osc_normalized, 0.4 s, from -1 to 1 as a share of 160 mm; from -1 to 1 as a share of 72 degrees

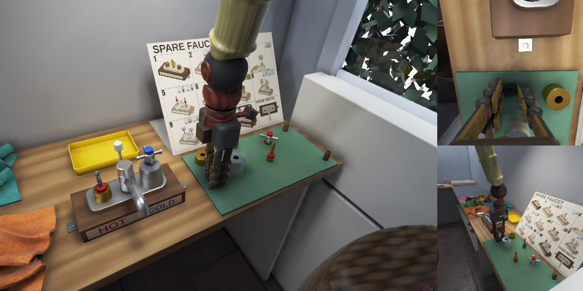R 502 142 888, 0 0 -100, 93 36 0, 25. Camera 57 256 1350, 76 -20 -62, -19 -98 9

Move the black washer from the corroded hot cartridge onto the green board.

[0.000, 0.002, -0.006, -0.001, 0.002, 0.001, 0.44]
